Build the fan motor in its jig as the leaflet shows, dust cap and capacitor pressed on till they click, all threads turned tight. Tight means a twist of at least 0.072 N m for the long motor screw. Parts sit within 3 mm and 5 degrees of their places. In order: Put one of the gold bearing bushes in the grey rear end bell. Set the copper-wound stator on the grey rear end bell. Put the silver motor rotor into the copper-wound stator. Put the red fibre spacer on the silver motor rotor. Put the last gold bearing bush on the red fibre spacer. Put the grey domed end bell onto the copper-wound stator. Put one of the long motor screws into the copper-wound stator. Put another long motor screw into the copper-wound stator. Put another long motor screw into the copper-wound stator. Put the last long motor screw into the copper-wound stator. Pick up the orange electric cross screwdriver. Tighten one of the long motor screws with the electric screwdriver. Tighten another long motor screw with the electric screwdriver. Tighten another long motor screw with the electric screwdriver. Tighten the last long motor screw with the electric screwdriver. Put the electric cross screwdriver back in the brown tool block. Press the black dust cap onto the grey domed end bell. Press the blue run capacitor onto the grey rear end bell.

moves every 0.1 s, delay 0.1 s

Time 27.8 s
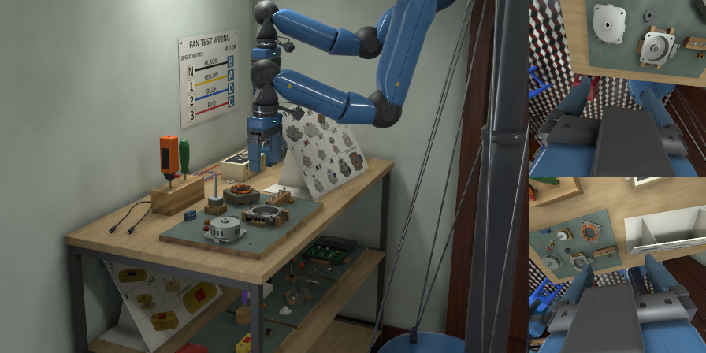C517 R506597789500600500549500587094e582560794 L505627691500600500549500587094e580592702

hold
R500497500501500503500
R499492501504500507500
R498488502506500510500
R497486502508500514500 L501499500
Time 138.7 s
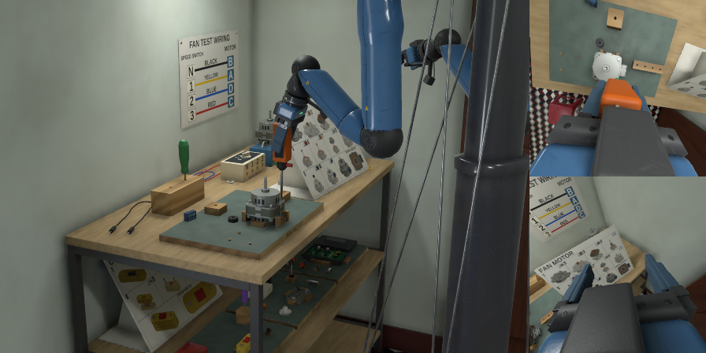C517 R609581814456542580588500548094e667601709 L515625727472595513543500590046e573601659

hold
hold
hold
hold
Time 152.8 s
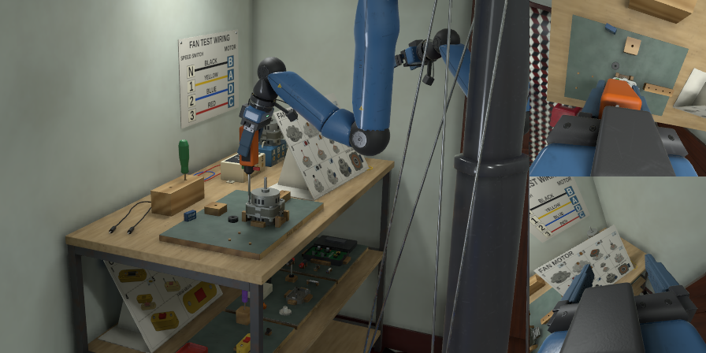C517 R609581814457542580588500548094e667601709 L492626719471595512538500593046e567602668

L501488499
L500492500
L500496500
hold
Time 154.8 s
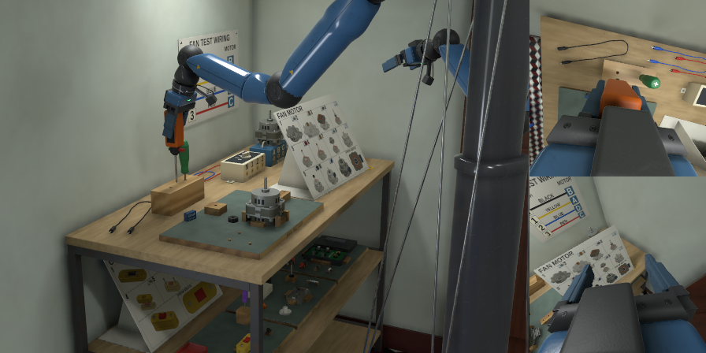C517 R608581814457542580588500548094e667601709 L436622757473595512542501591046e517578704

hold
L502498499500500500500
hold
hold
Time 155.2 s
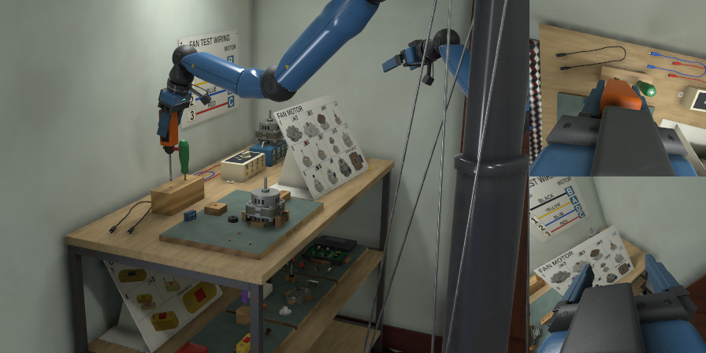C517 R609581814457542580588500548094e667601709 L433622759472595513543500590046e514576705

hold
L499504501
L499508501
L500508500
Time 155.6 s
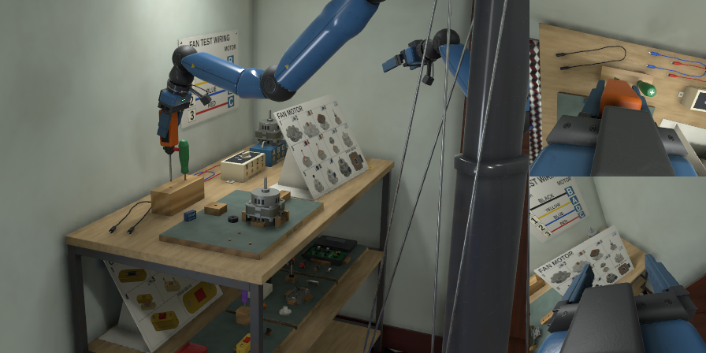C517 R609581814457542580588500548094e667601709 L433623759472595513543500590046e514576706

L500506499
L501506499
L501506500
hold
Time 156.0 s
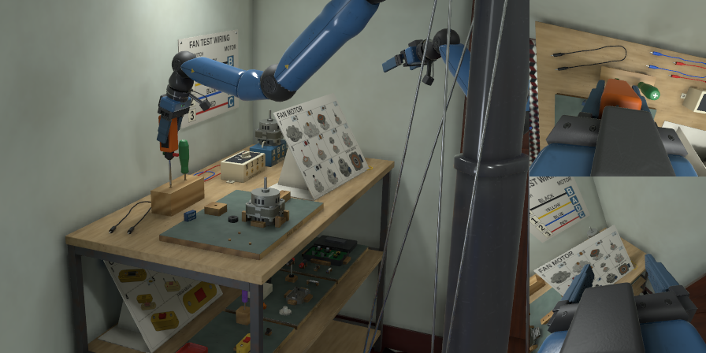C517 R609581814457542580588500548094e667601709 L432627759472595513543500590046e514576705

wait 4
L501498499
hold
hold
L501508500
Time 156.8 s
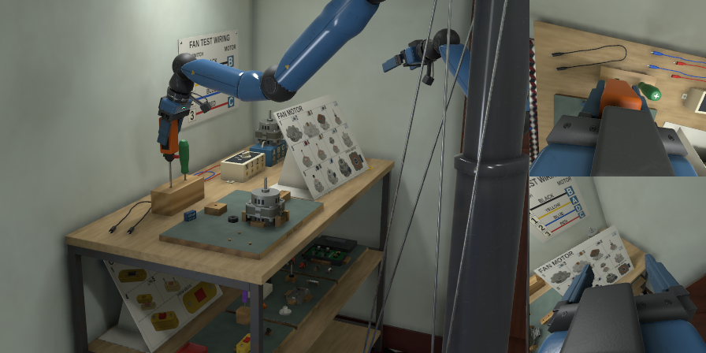C517 R609581814457542580588500548094e667601709 L433628759472595513543500590046e514576705

L501517500
L501522499
L501533499
L500533500
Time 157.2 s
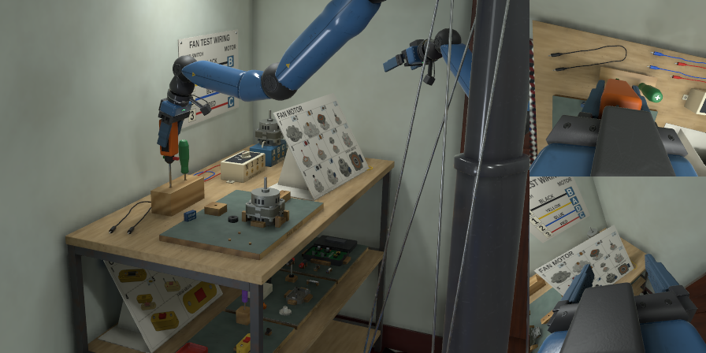C517 R610581814456542580588500548094e667600709 L433632759471595513543500590046e514576706

L499520501500500498516
L500509500
L501499499500500501500
hold
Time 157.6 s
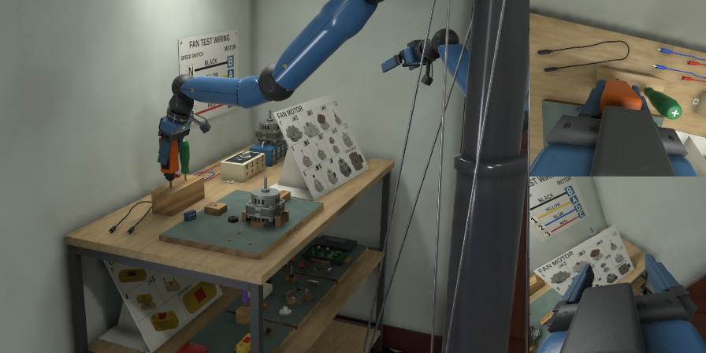C517 R608581814457542580588500548094e667601709 L432643760473595513543500590052e513575706

hold
hold
hold
hold
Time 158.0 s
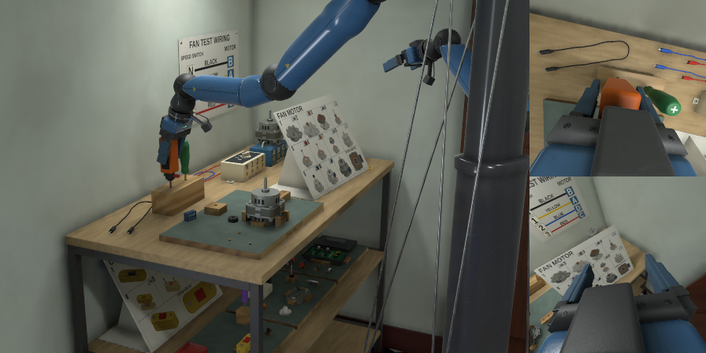C517 R609581814457542580588500548094e667601709 L433642759472595513543500590062e514575706

hold
L512499494
L524500488
L534506482500501499500
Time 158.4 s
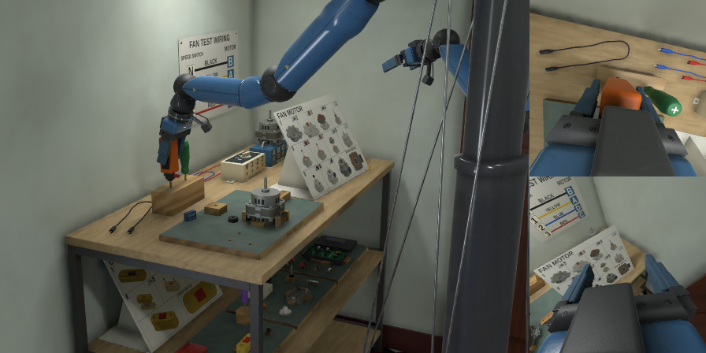C517 R609581814457542580588500548094e667601709 L434642758472595513543500590062e516578705

L538512478499501497481
L537521475497502495500
L534528473496503493500
L533531473496503492500
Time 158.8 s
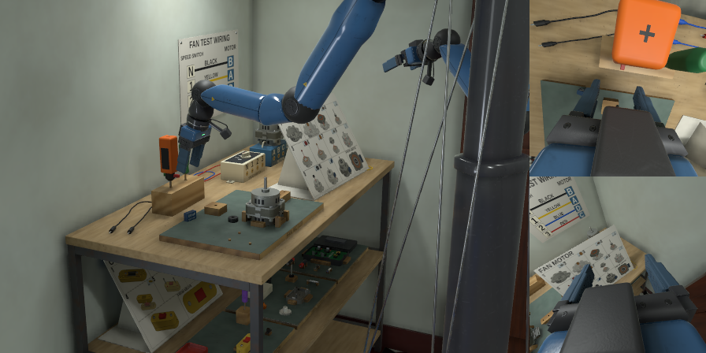C517 R609581814457542580588500548094e667601709 L450648749476596512544500590062e529589696

L532530473496503492500
L533526472496503493500
L535522470496503493500
L537516469496503492500
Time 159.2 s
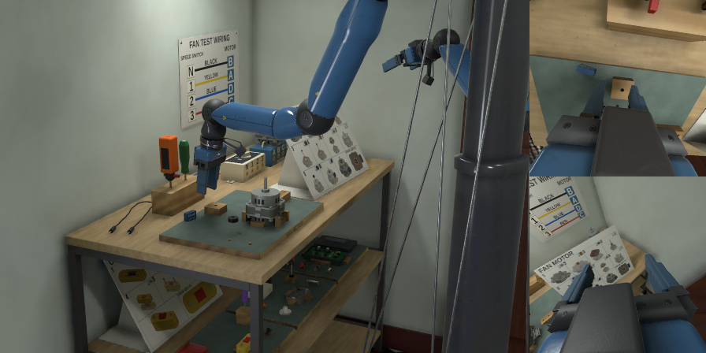C517 R609581814457542580588500548094e667601709 L465661737488599507549500587043e538595688

L536510469496503493500
L528505475496502494500
L520503483497501496500
L510502492499501498500
